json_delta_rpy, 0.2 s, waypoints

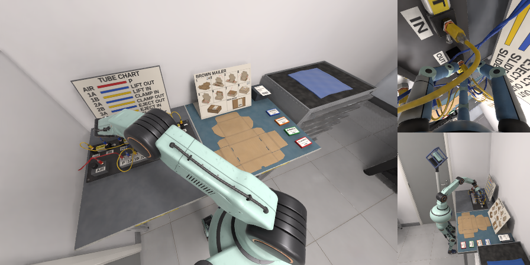R 604 327 78, 43 -42 -80, 57 -56 60, 21, tips 0 -19 146, 16 9 146, -16 9 146. Base. Head -20 53. Camera 38 185 709, 56 -21 -80, -34 -94 0

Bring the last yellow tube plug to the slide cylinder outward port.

{"arm": {"position": {"x": 2.4, "y": -1.7, "z": 1.7}, "rotation": {"roll": 6.1, "pitch": 6.3, "yaw": 0.3}, "grip": 0.20, "thumb": {"thumb_x": 0.0, "thumb_y": -2.7, "thumb_z": 0.6}, "index": {"index_x": 3.0, "index_y": 2.0, "index_z": 1.0}, "middle": {"middle_x": -3.0, "middle_y": 3.0, "middle_z": 1.0}}, "base": {"forward": 0.2, "left": -0.6, "turn_left": 0.0}, "head": {"pan": 0.4, "tilt": 0.0}}
